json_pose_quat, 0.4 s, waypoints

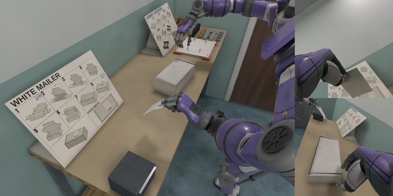R 501 -293 971, -15 9 -98, 54 84 0, 37, tips 15 21 124, 21 73 125, 4 73 125, -13 73 122. L 402 280 991, 90 -9 -42, -43 -3 -90, 0, tips 16 -42 124, 17 -53 126, 7 -45 62, -10 -43 55. Base. Camera 228 787 1455, 34 -70 -63, -90 -43 -1
{"right": {"position": [0.501, -0.293, 0.971], "rotation": [0.086, -0.279, -0.956, -0.024], "gripper": 0.037, "thumb": [0.015, 0.021, 0.124], "index": [0.021, 0.073, 0.125], "middle": [0.004, 0.073, 0.125], "ring": [-0.013, 0.073, 0.122]}, "left": {"position": [0.402, 0.280, 0.991], "rotation": [0.346, -0.587, 0.605, -0.411], "gripper": 0.000, "thumb": [0.016, -0.042, 0.124], "index": [0.017, -0.053, 0.126], "middle": [0.007, -0.045, 0.062], "ring": [-0.010, -0.043, 0.055]}, "base": [0.000, 0.000, 0.000]}

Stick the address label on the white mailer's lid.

{"right": {"rotation": [0.081, -0.284, -0.955, -0.025], "thumb": [0.014, 0.020, 0.124], "middle": [0.004, 0.074, 0.125], "ring": [-0.013, 0.074, 0.122]}, "left": {"position": [0.433, 0.185, 0.995], "rotation": [0.335, -0.594, 0.602, -0.416], "thumb": [0.016, -0.052, 0.120], "index": [0.018, -0.043, 0.121]}}
